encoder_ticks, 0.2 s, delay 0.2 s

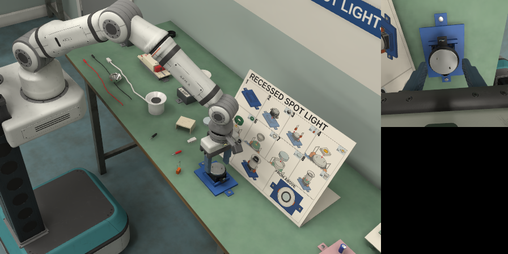R joints 65 55 71 0 55 30, 343 -607 68, -1 0 -100, -100 8 1, 61. Torso joints 506. Camera -342 -1278 1086, 48 56 -67, 78 -62 4
2786,2671,2855,2044,2669,2386,61,506

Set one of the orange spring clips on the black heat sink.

2805,2527,3037,2043,2629,2173,33,506
